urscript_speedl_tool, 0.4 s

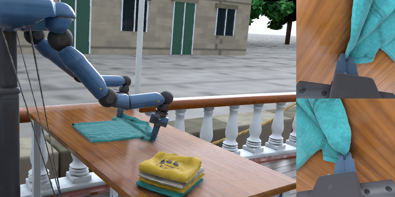R 64 586 1896, -24 97 2, 97 24 -8, 3. L -154 586 2337, -12 98 -17, -49 -21 -84, 4. Base. Camera 612, 1 20 98, 100 -6 0

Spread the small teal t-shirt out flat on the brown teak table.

speedl(in_tool([0.009, -0.006, 0.004, -0.29, 0.00, -0.01]), a=5) # right
rq_move(184) # right
speedl(in_tool([0.011, 0.003, 0.005, 0.24, 0.02, 0.03]), a=5) # left
rq_move(184) # left
set_base([0.000, 0.000, 0.000])
